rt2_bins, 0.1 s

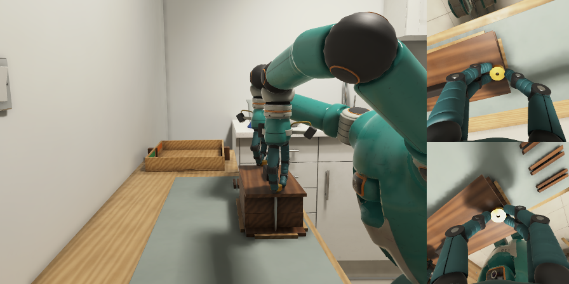R 391 -166 963, 1 -1 -100, -51 -86 0, 21, tips 0 -20 146, 12 18 147, -12 18 147. L 387 87 963, 1 0 -100, 34 94 0, 21, tips 0 20 146, 12 -18 147, -12 -18 147. Base. Camera 512 904 1197, 2 -99 -17, -100 -1 -2

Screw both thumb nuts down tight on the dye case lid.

0 128 128 128 128 128 127 218 128 128 129 128 127 128 128 130 128 128 129 128 128 128 127 218 128 128 128 128 129 128 128 125 128 128 128 128
